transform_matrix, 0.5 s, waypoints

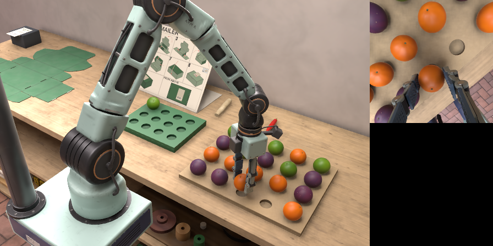R 394 -211 65, 1 0 -100, -52 -85 -1, 51. Base. Camera -402 -537 842, 69 46 -56, 56 -83 0
matrix: 0.854 -0.520 0.005 0.394 -0.520 -0.854 0.004 -0.211 0.002 -0.006 -1.000 0.065; gripper: 0.051
base: 0.000 0.000 0.000

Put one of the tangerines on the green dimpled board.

matrix: 0.943 -0.333 0.000 0.432 -0.333 -0.943 0.007 -0.132 -0.002 -0.006 -1.000 0.117; gripper: 0.048
